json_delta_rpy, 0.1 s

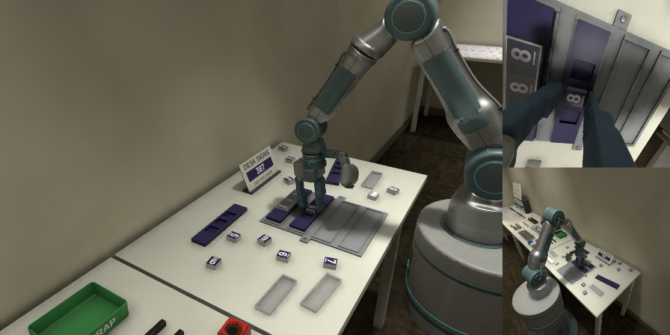R 441 81 32, -16 0 -99, -98 -6 16, 40. Base. Camera -31 1035 678, 54 -72 -44, -80 -60 -1

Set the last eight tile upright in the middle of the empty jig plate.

{"arm": {"position": {"x": 0.5, "y": 0.1, "z": -0.3}, "grip": 0.45}}
